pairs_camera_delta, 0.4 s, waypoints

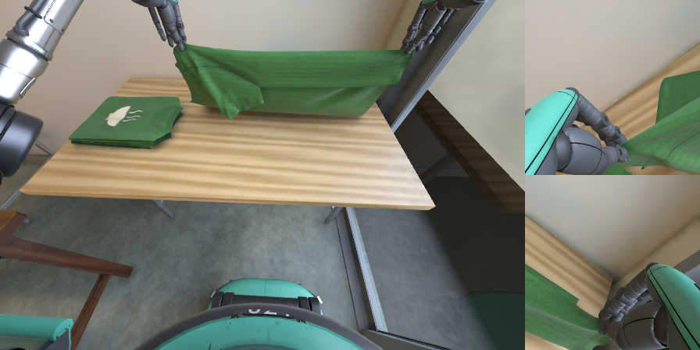R 386 -338 461, 2 44 90, 4 -90 44, 0, tips 15 40 125, 22 53 126, 6 54 126, -13 46 122, -27 49 109. L -227 -365 484, 1 44 90, -3 90 -44, 0, tips 16 -38 126, 22 -52 126, 9 -52 126, -13 -47 121, -28 -49 109. Base. Head 3 46. Camera 1261, -1 -58 -81

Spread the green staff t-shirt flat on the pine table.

R: position x=+0 y=-4 z=-4 rotation rx=+0.3 ry=+0.0 rz=+0.0 thumb thumb_x=+6 thumb_y=+44 thumb_z=-26 index index_x=-3 index_y=-27 index_z=-14 middle middle_x=-1 middle_y=-14 middle_z=-8 ring ring_x=+0 ring_y=+0 ring_z=+0 little little_x=+0 little_y=+1 little_z=+0 | L: position x=+1 y=-5 z=-4 rotation rx=+0.5 ry=+0.0 rz=+0.0 thumb thumb_x=+6 thumb_y=-47 thumb_z=-28 index index_x=-4 index_y=+27 index_z=-14 middle middle_x=-4 middle_y=+14 middle_z=-7 ring ring_x=+0 ring_y=+0 ring_z=+0 little little_x=+0 little_y=+0 little_z=+0 | base forward=+0 left=+0 turn_left=+0.0
